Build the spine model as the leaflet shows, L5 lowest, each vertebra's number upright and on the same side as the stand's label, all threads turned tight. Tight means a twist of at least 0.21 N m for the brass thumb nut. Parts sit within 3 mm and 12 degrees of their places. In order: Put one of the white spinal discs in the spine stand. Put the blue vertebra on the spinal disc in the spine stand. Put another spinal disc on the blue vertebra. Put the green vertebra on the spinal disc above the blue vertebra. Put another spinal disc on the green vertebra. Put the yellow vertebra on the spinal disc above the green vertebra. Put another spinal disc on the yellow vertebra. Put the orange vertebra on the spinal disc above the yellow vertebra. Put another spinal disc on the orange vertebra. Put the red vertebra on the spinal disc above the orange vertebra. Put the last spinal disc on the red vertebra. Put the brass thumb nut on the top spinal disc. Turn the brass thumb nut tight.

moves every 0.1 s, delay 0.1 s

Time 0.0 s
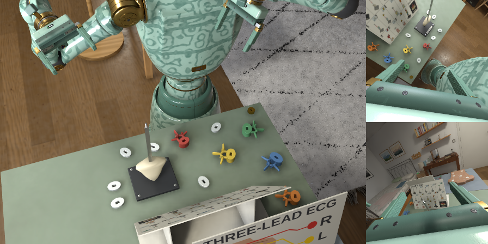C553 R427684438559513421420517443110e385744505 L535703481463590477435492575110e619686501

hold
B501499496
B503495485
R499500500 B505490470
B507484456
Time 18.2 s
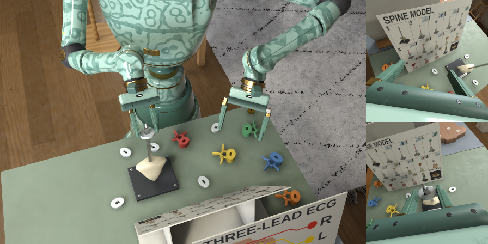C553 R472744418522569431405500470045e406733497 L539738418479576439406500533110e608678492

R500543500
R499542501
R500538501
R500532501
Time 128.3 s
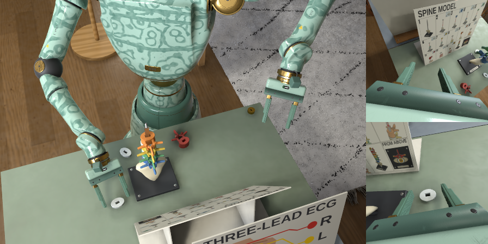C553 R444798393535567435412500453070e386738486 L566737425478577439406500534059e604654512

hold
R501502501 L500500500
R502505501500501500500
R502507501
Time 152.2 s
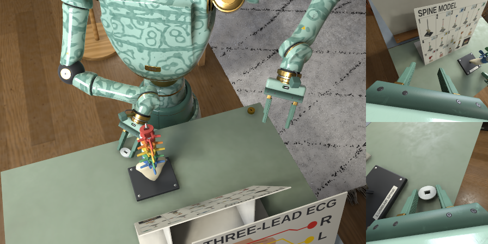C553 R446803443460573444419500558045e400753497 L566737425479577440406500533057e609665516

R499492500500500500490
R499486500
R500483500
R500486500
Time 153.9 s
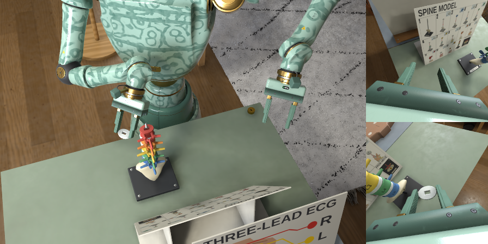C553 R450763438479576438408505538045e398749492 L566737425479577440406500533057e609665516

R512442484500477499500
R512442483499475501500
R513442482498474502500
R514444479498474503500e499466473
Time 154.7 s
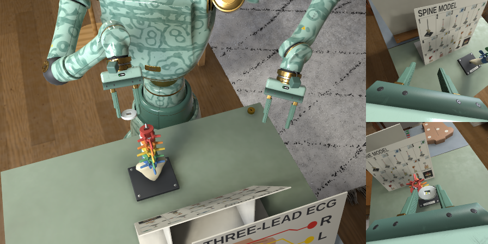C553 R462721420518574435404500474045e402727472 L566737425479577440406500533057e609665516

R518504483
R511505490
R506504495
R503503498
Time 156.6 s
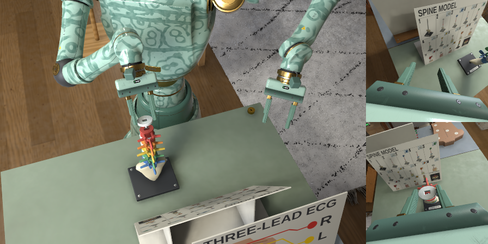C553 R471725418520573435405500470045e407729472 L566737425479577440406500533057e609665516

R501507500
R500509500
R500510500
R500510501e500508506
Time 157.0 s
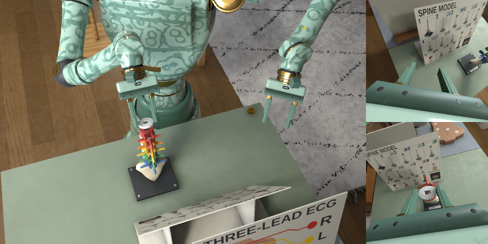C553 R472728418520573435404500470045e406731473 L566737425479577440406500533057e609665516

R499509501
R500506501
R500503500
R500503500
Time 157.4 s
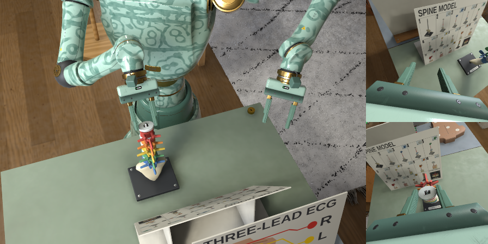C553 R472731418520573435405500470045e406733475 L566737425479577440406500533057e609665516

R499505500
hold
hold
R500502500
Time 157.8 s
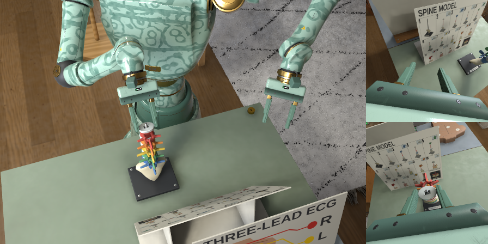C553 R472732418521573434404500470045e405734475 L566737425479577440406500533057e609665516

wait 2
Le497490497
L501499500e492479493
Le489473490
Le488473488
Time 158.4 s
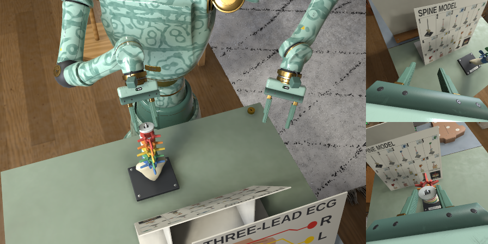C553 R472732418520573434404500470045e405734475 L566737425479577440406500533057e606658514

Le488475488
L500499500e488478488
L500499500499500500500e489481489
Le490484491
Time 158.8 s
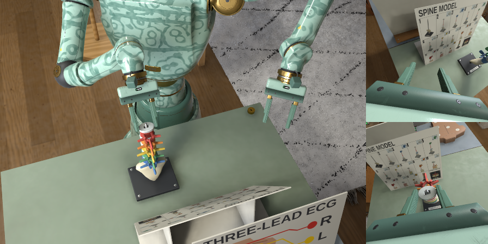C553 R472732418520573434404500470045e405734475 L566737425479577440406500534057e601649509

Le491488492
Le492490493
L500499499
Le494493495
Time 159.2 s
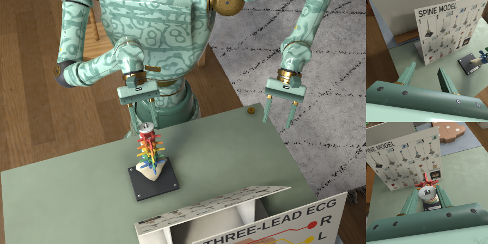C553 R472732418520573434404500470045e405734475 L566737425478577440406500534057e598644506

Le494493495
L500499500e495493496
Le496495497
Le496495497
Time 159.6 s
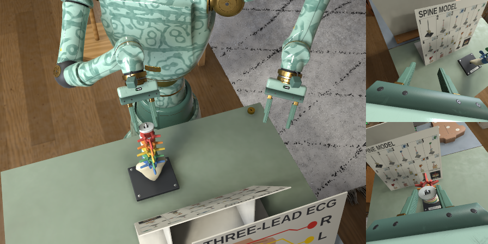C553 R472732418520573435404500470045e405734475 L566737425478577440406500534057e596642504

Le496496497
Le496496497
L500499500e497496497
L500499500499500500500e497496497
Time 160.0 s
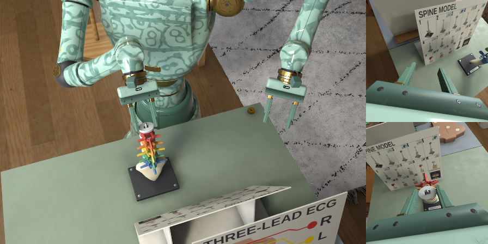C553 R472732418520573434404500470045e405734475 L566737425478577440406500534057e594641503

Le497496497
hold
Le496496497
R500502500501500500516 L500499500500500501495e495496495
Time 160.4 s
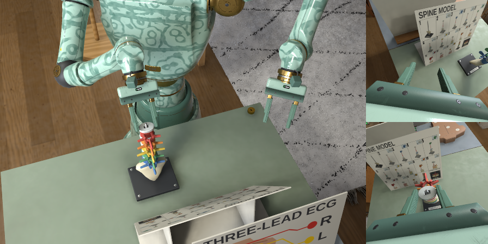C553 R472732418520573434404500470045e405734475 L566737425479577439406500534057e593639502

L502504503e500500499
L508510508500500500500
R497496505 L515518517
R494489511 L520525525
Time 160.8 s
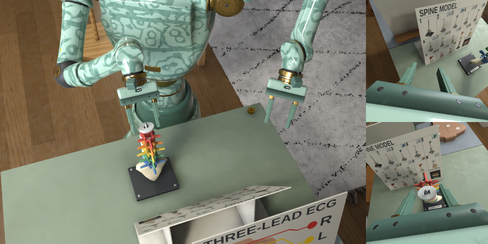C553 R472733418521573435404501470061e405734475 L568740427478577439406500534052e595641503

R483486515 L520531533500498500500
R471485516 L519536539500496500500
R457492512500503501500e471502509 L514537544500494500500
R447500505501507501500e466505514 L508537547500493500500
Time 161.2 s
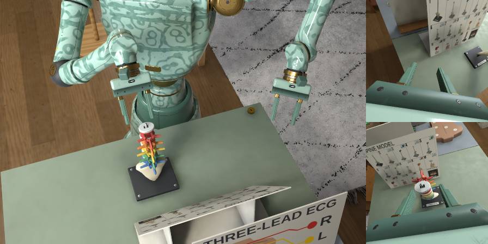C553 R463728424520573435404500471061e397734477 L577754441480576438405500530052e604653513

R443509496502510500500e464506519 L502535549500493500500
R443515490502511500500e467507521 L497534550500493500500
R445520484502511501500e472508522 L492534550499493500500
R448523481502511501500e477508521 L488534549499492500500
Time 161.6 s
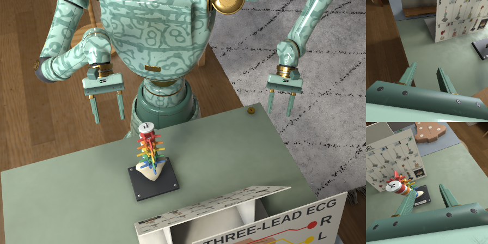C553 R442731423513574434402501482061e386736484 L578766459486575436402500521052e607660517

R450525478502512501500 L485533548500493500500
R453527476501512500500 L482533546500493500500e510549474
R459526475501509500500 L481533541500495500500e506557466
R466524477500506500500e494501507 L482531533500497500500e500558468
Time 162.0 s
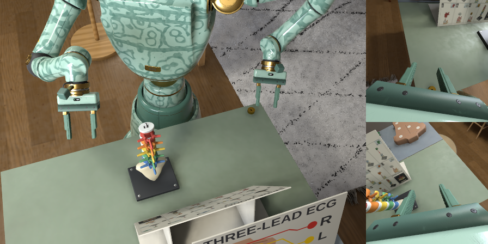C553 R419743413500576435400501500061e376739493 L571782481493574433400500510052e612683508

R474520481 L486528523
R481515486 L490524514
R488510491 L494517507
R492506494 L498511503
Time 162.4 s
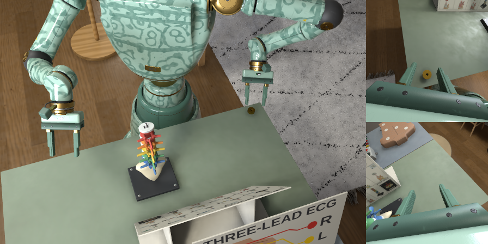C553 R409751405498577436400500504061e374739495 L565793490494574433400500508052e610701500

R496503496 L500506500
R498501498500501500500 L500503499
L500502500
L500501500
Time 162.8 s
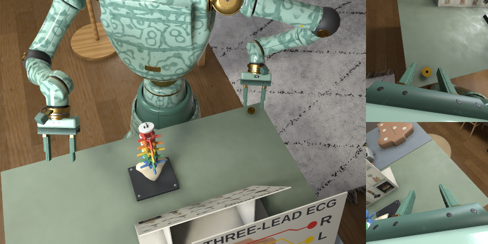C553 R407752404498577436400500504061e374739495 L565796490495574433400500508052e610703500

hold
hold
L498503501e499505502
L497506501
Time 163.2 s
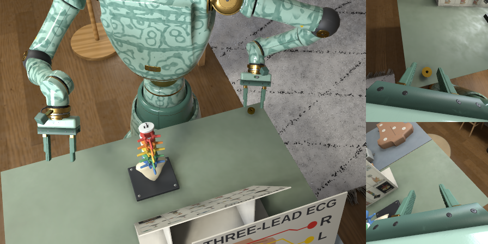C553 R407752404497577436400500505061e374739495 L565796490495574433400500508052e610703500

L497510501
L497511499500499500500
L499511500
L500508501500500500490
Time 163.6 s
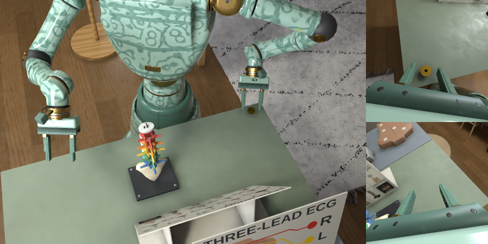C553 R407752404497577436400500505061e374739495 L564801490495574433400500507052e608708499

L500505501
L500503500
hold
hold
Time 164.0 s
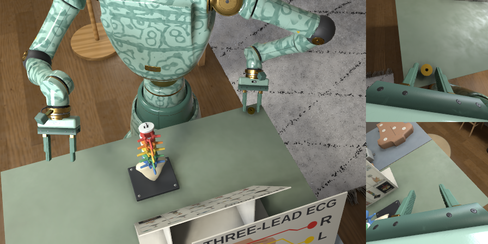C553 R407752404497577436400500505061e374739495 L564803490495574433400500507042e608709499

L500500501500500500460
L500500501500500500460
L500499500500500500490
L500500500500500500490
L500499500500500500490
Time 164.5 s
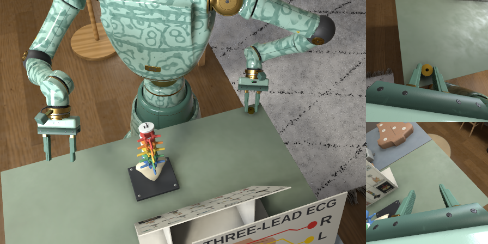C553 R407752404497577436400500505061e374739495 L564803490495574433400500507027e608709499

L500494501
L500488500
L500484500
L500483500
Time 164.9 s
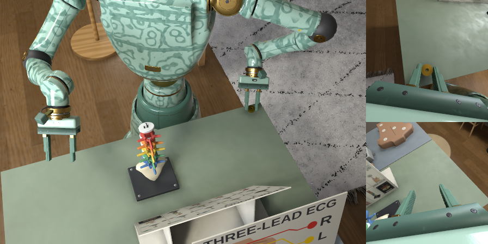C553 R407752404497577436400500505061e374739495 L564799490495574433400500507026e609706500

L500489501
hold
hold
hold
L500490498
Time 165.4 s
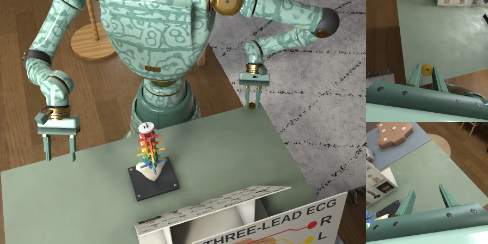C553 R407752404497577436400500505061e374739495 L564796490495574433400500507026e610703500

L501480494
L502477481500499500500
L504481466
L503492451500498500500
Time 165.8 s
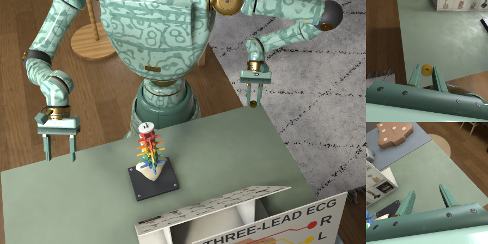C553 R407752404497576436400500505061e374739495 L564789484496574433400500506026e611692503

L501503443500498500500
L497508440500496499500
L492506440500495499500
L485499442500495500500
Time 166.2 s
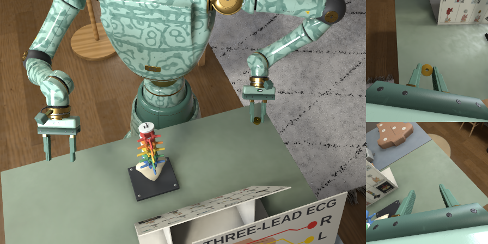C553 R407752404497577436400500505061e374739495 L564790461499575433400500502026e611694499

L479490445500495500500
L473480452500495500500
L469471458499495500500
L466465464499495500500
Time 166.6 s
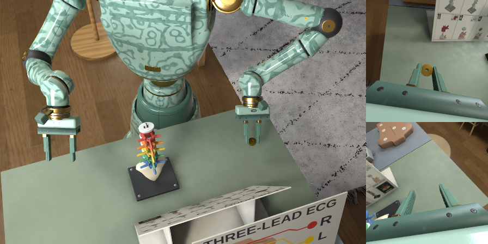C553 R407752404497577436400500505061e374739495 L554785439503575433400500495026e608701491

L464461469500495500500e485514470
L462459474500495500500e481513465
L461458478500494500500e477513461
L460457482500494500500
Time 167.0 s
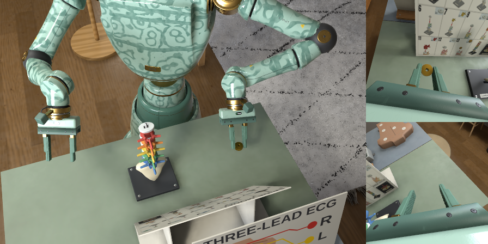C553 R407752404497577436400500505061e374739495 L539768426508574434401500488026e600707477

L459457484500495499500
L459457486500495499500
L458457488499495500500e455498453
L456458491499495500500e451486453
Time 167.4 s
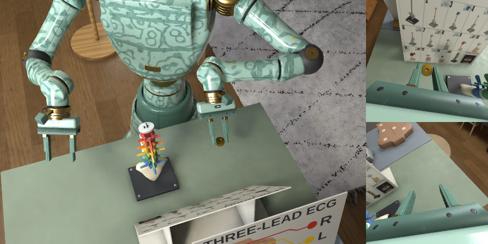C553 R407752404497577436400500505061e374739495 L524752420512575435402500482026e589710464

L454458493500495500500e447471455
L453459495500495500500e445452459
L452462497500495500500e444438467
L451465498500496500500e442442478
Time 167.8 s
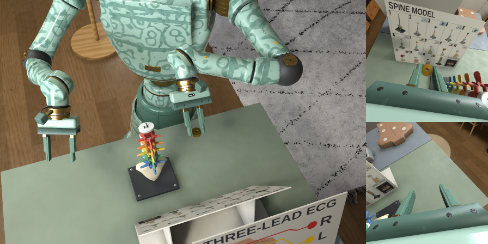C553 R407752404497577436400500505061e374739495 L503733417518574435404500474026e561691442

L449468498500497500500
L452477497
L458487496500499501500
L467495495e467489499
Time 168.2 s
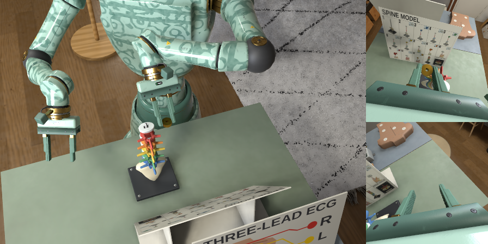C553 R407752404497576436400500505061e374739495 L484723416521574436405501470026e544678438

L475499495
L485501496
L492501497
L497501498
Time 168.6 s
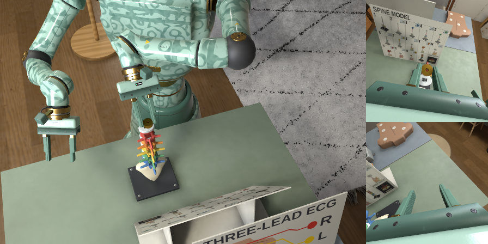C553 R407752404497577436400501505061e374739495 L473722414521575437405501469026e533676438

L498501500
hold
L499500500
hold
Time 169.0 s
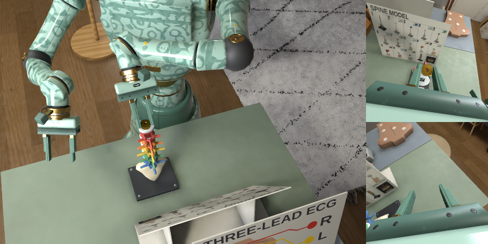C553 R407752404497577436400501505061e374739495 L472722414520575437405500469026e532677438

hold
hold
L500500505
L500501508
L500501510
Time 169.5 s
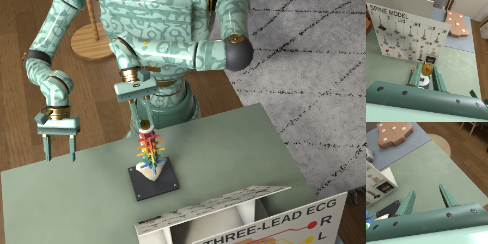C553 R407752404497577436400500505061e374739495 L472723414520575437405500470026e531676438

L500501510
L500501509
L500502507
L500503505
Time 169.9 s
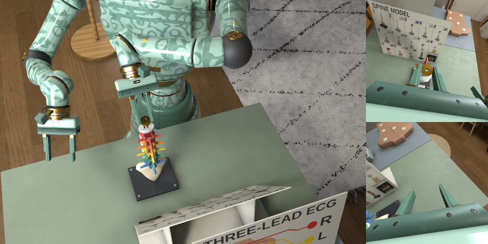C553 R407752404497577436400501505061e374739495 L471723418520574436405500470026e531675438

L500504502
L500505501
L500507500
L500508501499500500500
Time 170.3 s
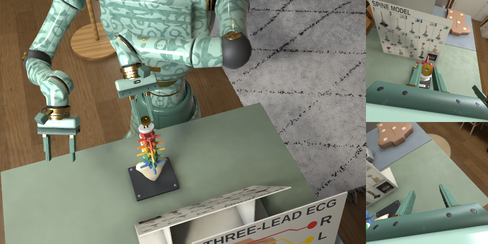C553 R407752404497577436400501505061e374739495 L471725419520575437405500469026e530675438

L500508501
L500506501
L500504500
hold
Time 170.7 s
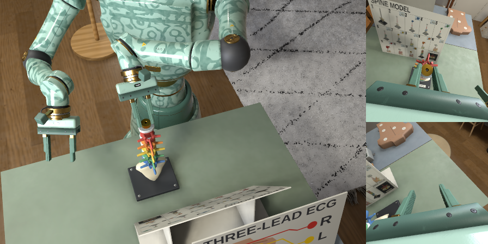C553 R407752404497577436400500505061e374739495 L471728419520574436405500469027e530677438

hold
hold
L500502500500501500520
hold
hold
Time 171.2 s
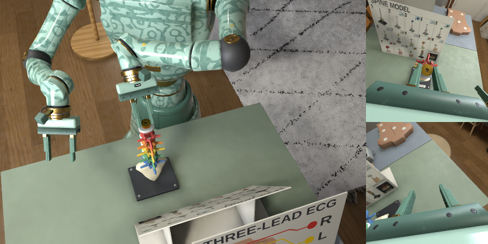C553 R407752404497577436400500505061e374739495 L471729419520574436405500470043e530678438

hold
L500499501503500501500
L500499501507500502500
L500500501513499504500
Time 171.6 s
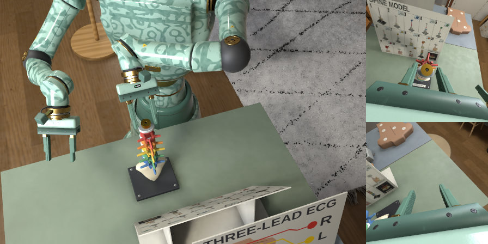C553 R407752404497577436400501505061e374739495 L471729419519576438405500470046e531679437

L500500502519499506500e515515498
L500500503522500507500
L501500503523500507500
L500500503522500507500
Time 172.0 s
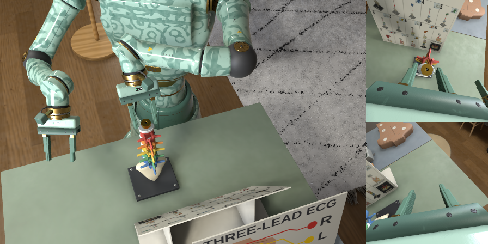C553 R407752404497577436400501505061e374739495 L471729420513591461405500470046e536684437

L500500503522500507500
L500499502519500507500
L500499502516500506500
L500499502512500504500
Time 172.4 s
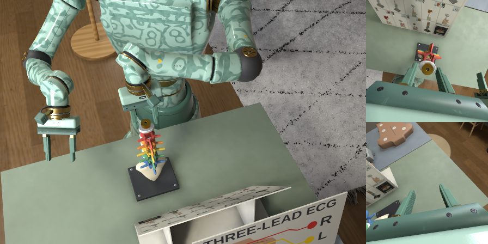C553 R407752404497577436400501505061e374739495 L471729420503599490405500470046e539687437

L500500502508500502500
L500500501504500501500
hold
hold
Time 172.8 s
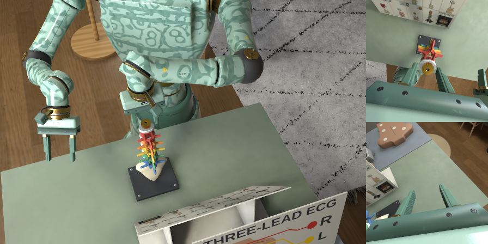C553 R407752404497577436400501505061e374739495 L471729421500600500405500470046e540688437

hold
L499500501499476500495
L498501501499452500500
L499500500499442501500e501482501
